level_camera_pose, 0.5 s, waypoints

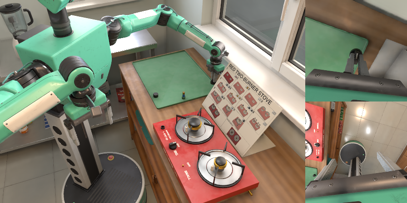R -213 573 551, 0 100 1, -73 0 -69, 110. L 320 964 1314, 0 100 0, 48 0 -88, 11. Base. Camera 1055, -4 65 76, 100 6 0
R447643388500600501427500431110 L580741579500600500548500412011 B500500500

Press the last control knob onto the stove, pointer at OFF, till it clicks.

L569721565500600500547500412000
